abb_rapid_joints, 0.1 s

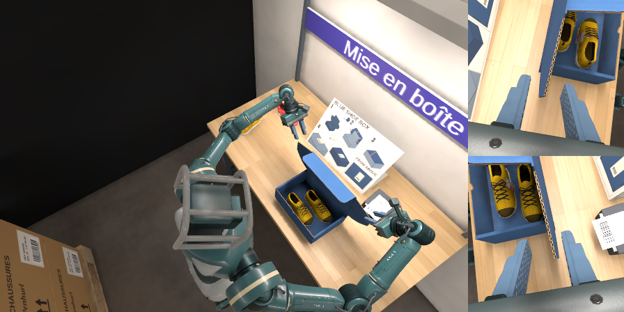R joints 72 36 -40 66 -87 103 -63, 570 -223 295, 2 59 -81, 100 1 3, 34. L joints 75 37 -41 65 -86 104 -60, 570 229 311, 3 -58 -81, -100 -3 -1, 34. Torso joints 422. Base. Camera 27 -309 1352, 19 49 -85, 86 -50 -10
T_ROB_R: MoveAbsJ [72.3,36.0,-39.6,66.0,-87.3,102.9,-63.0], vmax, fine, tool0;
T_ROB_R: g_MoveTo 34.2;
T_ROB_L: MoveAbsJ [75.1,36.6,-41.4,65.2,-86.1,103.6,-60.4], vmax, fine, tool0;
T_ROB_L: g_MoveTo 34.1;
Set_torso [422.2];
Set_base [0.0,0.0,0.0];

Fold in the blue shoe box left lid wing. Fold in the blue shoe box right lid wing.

T_ROB_R: MoveAbsJ [72.0,35.7,-39.7,65.8,-87.5,102.5,-63.2], vmax, fine, tool0;
T_ROB_L: MoveAbsJ [74.4,36.8,-41.3,65.8,-86.0,103.0,-60.6], vmax, fine, tool0;
Set_base [-0.1,0.0,0.0];
